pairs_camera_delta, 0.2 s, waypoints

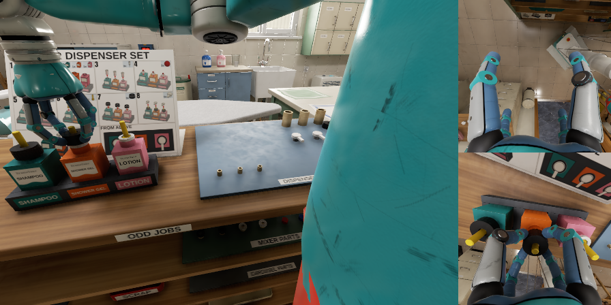R -300 -34 351, 0 86 52, 95 17 -28, 34, tips 0 -23 123, 25 0 123, 0 24 123, -23 0 122. L -456 36 -143, 0 86 51, 53 -44 73, 126, tips 0 73 123, 73 0 123, 0 -73 123, -73 0 123. Base. Head -58 31. Camera 280, 0 -86 -52

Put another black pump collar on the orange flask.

R: position x=+0 y=+5 z=+2 grip=-15 thumb thumb_x=+0 thumb_y=+9 thumb_z=-4 index index_x=-15 index_y=+1 index_z=-6 middle middle_x=+2 middle_y=-15 middle_z=-6 ring ring_x=+12 ring_y=+0 ring_z=-5 | L: position x=+0 y=+0 z=+0 | base forward=+0 left=+0 turn_left=+0.0
